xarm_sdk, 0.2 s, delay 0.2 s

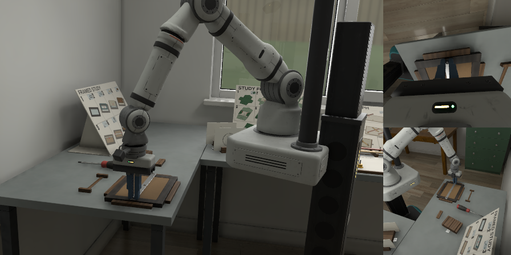R 325 448 29, 0 -1 -100, 95 32 0, 8. Base. Camera -292 1182 450, 50 -84 -22, -85 -52 5
arm.set_servo_cartesian([325.3, 448.1, 28.6, -179.9, 0.6, 108.7])
arm.set_gripper_position(62)
base.move(0.0, 0.0, 0.0)

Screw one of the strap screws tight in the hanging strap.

arm.set_servo_cartesian([325.4, 447.9, 28.3, -179.9, 0.4, 103.5])
arm.set_gripper_position(2)
